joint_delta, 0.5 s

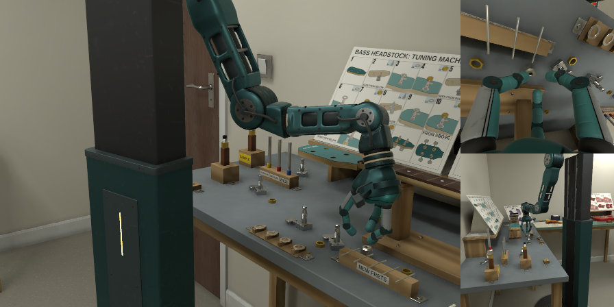R joints 80 19 78 -16 -78 -142, 146 -414 899, 11 22 -97, 44 86 25, 33, tips 0 -25 152, 22 13 152, -21 12 152. Torso joints 815. Base. Camera -857 -884 1362, 74 62 -26, 64 -77 0

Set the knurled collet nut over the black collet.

R498511464492526521499t500500500i500500500m500500500 B500500500
